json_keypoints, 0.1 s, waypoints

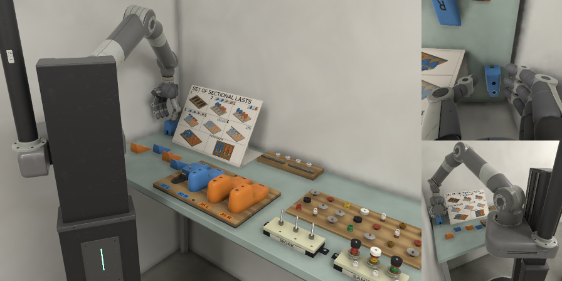R 617 -380 111, 5 3 -100, 86 50 5, 54, tips 0 -40 176, 30 37 178, 0 37 178, -30 36 178. Base. Camera -1132 -25 709, 88 -29 -38, -32 -95 1
{"arm": {"points": [611.8, -383.2, 231.3, 585.5, -398.6, 109.5, 649.2, -361.6, 113.4], "thumb": [0.0, -40.4, 175.8], "index": [30.3, 36.7, 178.0], "middle": [0.0, 36.7, 177.9], "ring": [-30.3, 36.5, 178.5]}, "base": [0.0, 0.0, 0.000]}

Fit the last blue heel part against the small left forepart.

{"arm": {"points": [617.7, -385.2, 231.5, 593.5, -399.5, 109.2, 656.8, -362.7, 114.4], "index": [30.3, 36.6, 177.9], "middle": [0.0, 37.5, 177.8], "ring": [-30.3, 36.6, 178.4]}, "base": [0.3, 0.0, 0.000]}
